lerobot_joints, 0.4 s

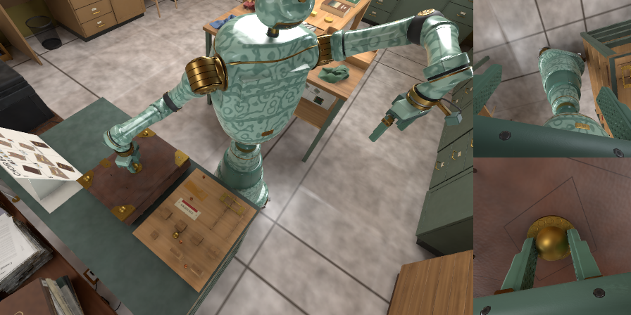R joints -36 11 70 111 86 -128 114, 10 -572 98, 0 0 -100, -85 53 0, 36. L joints 134 35 -113 91 161 -114 88, 444 194 507, 0 0 -100, 0 -100 0, 110. Torso joints 488. Base. Camera 638 -447 1008, -46 29 -84, 41 91 8
{"right_j1.pos": -36.2, "right_j2.pos": 11.4, "right_j3.pos": 69.7, "right_j4.pos": 111.2, "right_j5.pos": 86.4, "right_j6.pos": -128.2, "right_j7.pos": 114.2, "right_grip.pos": 32, "left_j1.pos": 134.1, "left_j2.pos": 35.0, "left_j3.pos": -112.8, "left_j4.pos": 91.0, "left_j5.pos": 161.0, "left_j6.pos": -113.9, "left_j7.pos": 87.6, "left_grip.pos": 100, "t1.pos": 487.6, "forward.pos": 0.0, "left.pos": 0.0, "turn_left.pos": 0.0}

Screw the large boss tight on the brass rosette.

{"right_j1.pos": -35.0, "right_j2.pos": 11.0, "right_j3.pos": 70.3, "right_j4.pos": 111.2, "right_j5.pos": 86.0, "right_j6.pos": -129.5, "right_j7.pos": 150.9, "right_grip.pos": 0, "left_j1.pos": 134.2, "left_j2.pos": 35.0, "left_j3.pos": -112.8, "left_j4.pos": 91.0, "left_j5.pos": 161.0, "left_j6.pos": -113.9, "left_j7.pos": 87.6, "left_grip.pos": 100, "t1.pos": 487.7, "forward.pos": 0.0, "left.pos": -0.1, "turn_left.pos": 0.0}
